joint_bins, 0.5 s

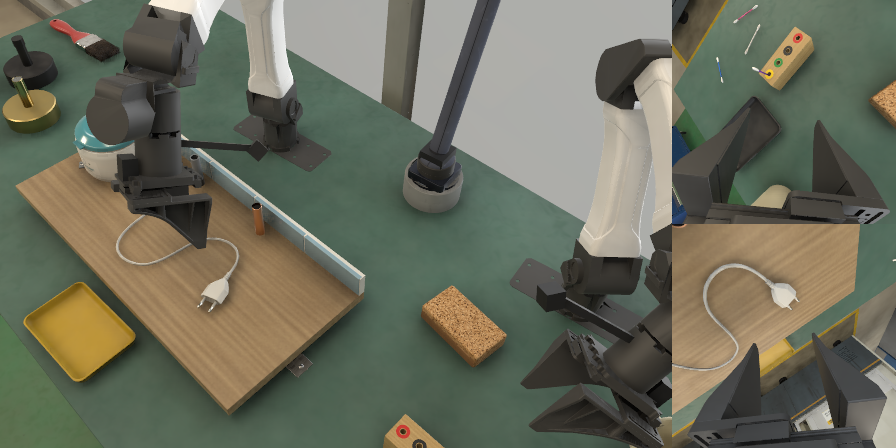R joints 16 1 104 47 83 39, 391 -156 98, 42 24 -88, 28 88 38, 63. L joints -37 -26 141 43 55 80, 312 323 75, 59 -27 -76, -79 -41 -46, 75. Camera 698 335 734, -52 -41 -75, -62 78 0

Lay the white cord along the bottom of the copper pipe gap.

174 167 92 143 161 75 204 128 128 128 128 128 128 255
